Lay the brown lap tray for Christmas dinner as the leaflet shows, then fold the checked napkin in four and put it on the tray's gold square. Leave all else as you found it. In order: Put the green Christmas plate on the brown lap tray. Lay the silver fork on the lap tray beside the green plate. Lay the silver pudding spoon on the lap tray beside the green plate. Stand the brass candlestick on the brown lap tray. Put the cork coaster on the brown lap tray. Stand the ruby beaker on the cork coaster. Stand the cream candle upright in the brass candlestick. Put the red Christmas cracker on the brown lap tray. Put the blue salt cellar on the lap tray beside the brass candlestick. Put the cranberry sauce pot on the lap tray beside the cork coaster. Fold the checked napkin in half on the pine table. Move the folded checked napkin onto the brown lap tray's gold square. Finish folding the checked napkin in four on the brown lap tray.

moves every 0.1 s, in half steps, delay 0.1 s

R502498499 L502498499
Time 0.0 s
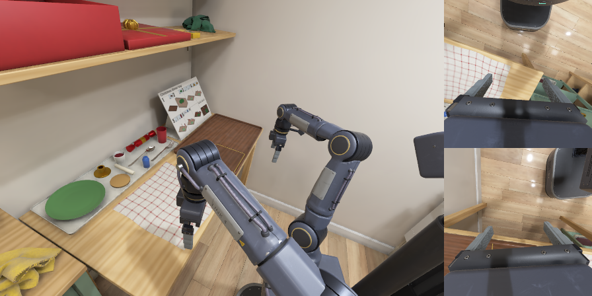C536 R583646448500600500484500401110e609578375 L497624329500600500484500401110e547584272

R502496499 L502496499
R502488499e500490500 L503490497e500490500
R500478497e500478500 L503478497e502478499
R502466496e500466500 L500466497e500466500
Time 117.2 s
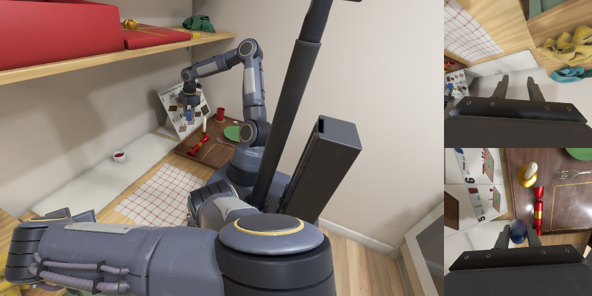C536 R472633504500600500591500459033e537540478 L425617320461572558417500444040e518546268

R561474582
R561492582
R564508585
R560530578
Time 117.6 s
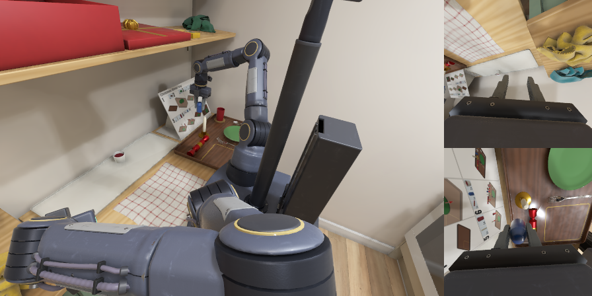C536 R485628522500600500591500459033e543540479 L425617320461572558417500444040e518546268

R556546573
R547564563
R539580551
R525592531
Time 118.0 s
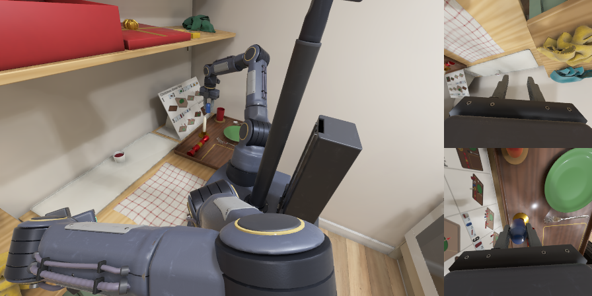C536 R497638538500600500591500459033e545547486 L425617320461572558417500444040e518546268

R514594517e497550537
R507584505
R503564500
R499532498
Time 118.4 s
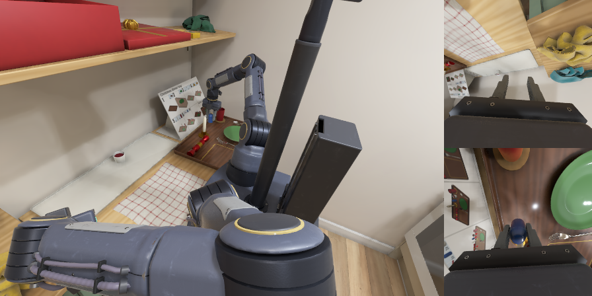C536 R500658543500600500591500459033e544557494 L425617320461572558417500444040e518546268

hold
R502496499
hold
R502498499
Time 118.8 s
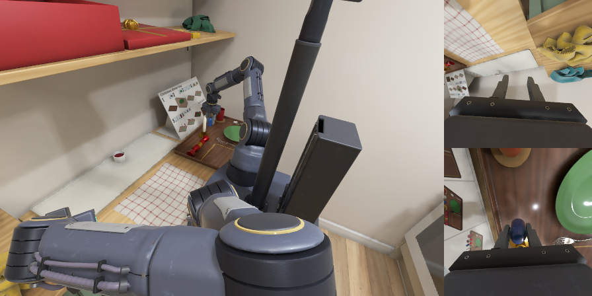C536 R500662543500600500591500459033e543559495 L425617320461572558417500444040e518546268

hold
R500498497
R499498496
hold
hold
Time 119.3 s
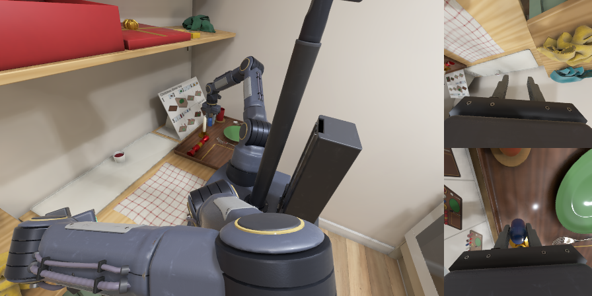C536 R500663542500600500591500459033e543559495 L425617320461572558417500444040e518546268

hold
R502514499
R503532500
R503536500
R501530502
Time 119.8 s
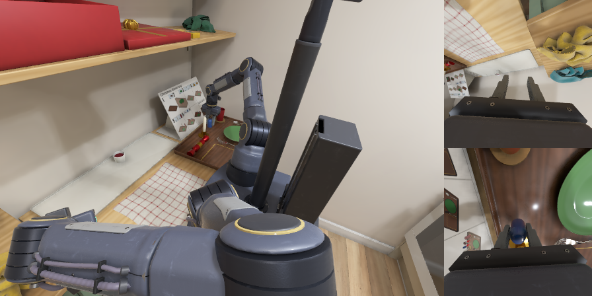C536 R500666542500600500591500459033e543561496 L425617320461572558417500444040e518546268

R500522500500498500500
R502516499
hold
hold
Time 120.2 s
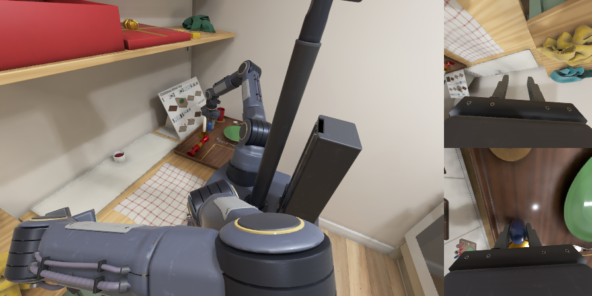C536 R500672543500600500591500459033e542564498 L425617320461572558417500444040e518546268

hold
hold
R502498499500500500513
hold
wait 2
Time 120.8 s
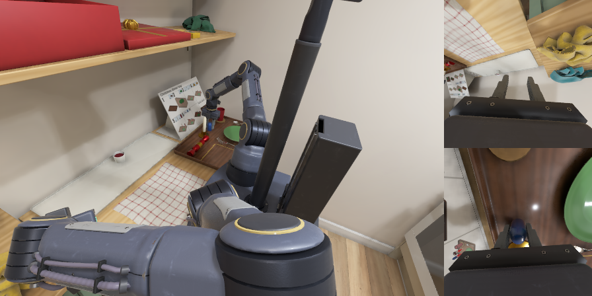C536 R500672543500600500591500459040e542565498 L425617320461572558417500444040e518546268

hold
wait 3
R502466499500500500522
R499436493500502500500
R485432465500510500500
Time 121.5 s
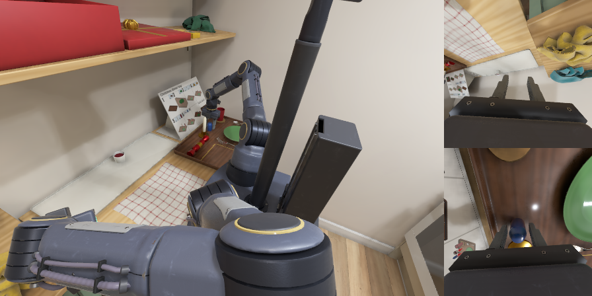C536 R500670543500600500591500459046e542563497 L425617320461572558417500444040e518546268

R471450433498518501500
R461472412498522504500
R456488403498524504500
R448496404497526503500
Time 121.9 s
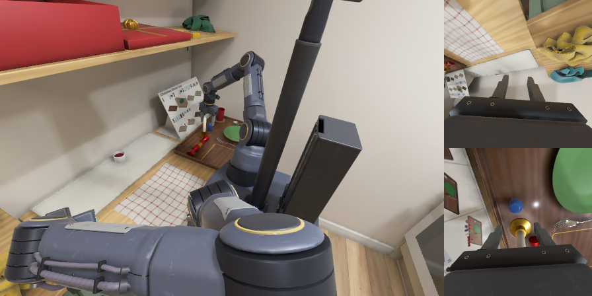C536 R494659531499600499586501449068e542552490 L425617320461572558417500444040e518546268

R440498407497526503500
R433498417498528504500
R424496425498528504500
R418496433497528503500
